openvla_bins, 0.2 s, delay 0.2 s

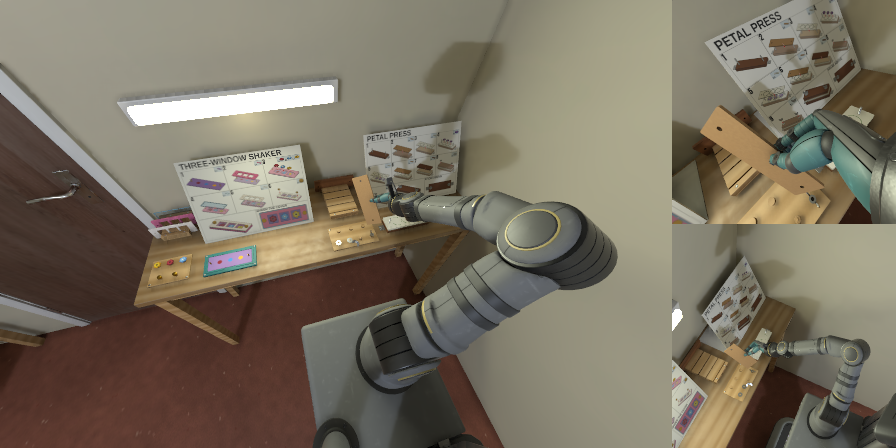R 132 -84 776, -72 3 69, 65 -33 69, 0, tips 13 32 105, 18 43 106, 3 46 105. Base. Camera 1543, 0 -62 -79

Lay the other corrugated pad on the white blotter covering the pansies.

140 132 130 122 124 156 0 128 128 128 128 128 128 128 128 128 128 128 128
